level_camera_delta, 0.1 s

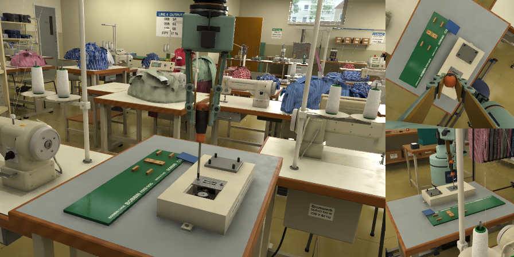R 34 187 771, 0 100 0, 100 0 1, 32. Base. Camera 417, 2 28 96, 100 -5 0

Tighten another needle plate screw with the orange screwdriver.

R499500499500459500468
